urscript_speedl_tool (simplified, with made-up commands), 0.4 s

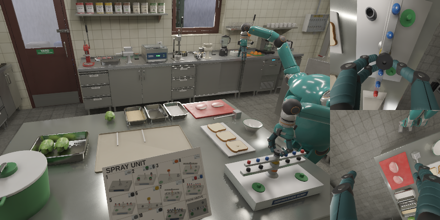R 655 370 1808, 0 100 0, -4 0 -100, 126, tips 0 -75 146, 12 74 147, -12 74 147. L 538 611 807, -1 100 1, 42 1 -91, 26, tips 0 22 145, 12 -24 147, -12 -18 146. Base. Camera 812, 0 44 90, 100 0 0

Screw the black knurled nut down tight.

right: speedl(in_tool([0.000, 0.000, 0.000, 0.00, 0.00, 0.00]), a=5)
right: rq_move(0)
right: set_thumb([0.000, 0.000, 0.000])
right: set_index([0.000, 0.000, 0.000])
right: set_middle([0.000, 0.000, 0.000])
left: speedl(in_tool([0.000, 0.000, 0.000, 0.00, 0.00, 0.00]), a=5)
left: rq_move(189)
left: set_thumb([0.000, 0.075, 0.030])
left: set_index([0.000, -0.072, 0.024])
left: set_middle([0.000, -0.047, 0.016])
set_base([0.000, 0.000, 0.000])
